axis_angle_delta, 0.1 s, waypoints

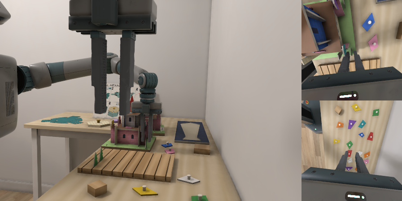R 561 -458 288, 0 0 -100, 96 -27 0, 30. L 647 168 59, 0 0 -100, 98 -21 0, 18. Base. Camera 600 -832 340, 6 99 -11, 100 -6 3

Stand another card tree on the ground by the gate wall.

right position: 0.0 0.0 0.0; rotation: 0.74 -0.67 -0.04 0.7
left position: -0.1 0.0 1.6; rotation: -0.34 0.02 -0.94 0.5
base: 0.0 0.0 0.0
